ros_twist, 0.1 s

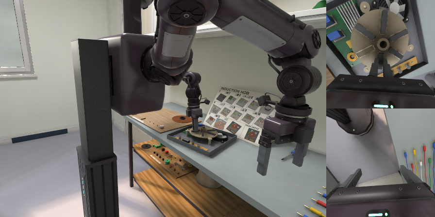R 201 -520 213, 0 0 -100, 97 -25 0, 110. L 449 27 69, 3 -15 -99, -33 -93 13, 12. Base. Camera -275 -693 466, 55 79 -27, 83 -56 2

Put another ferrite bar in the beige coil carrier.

right_twist: {linear: {x: 0.000, y: 0.000, z: 0.000}, angular: {x: 0.00, y: 0.00, z: 0.00}}
right_gripper: {position: 0.110}
left_twist: {linear: {x: -0.001, y: 0.006, z: -0.001}, angular: {x: 0.00, y: 0.00, z: 0.00}}
left_gripper: {position: 0.009}
cmd_vel: {linear: {x: 0.000, y: 0.000}, angular: {z: 0.00}}
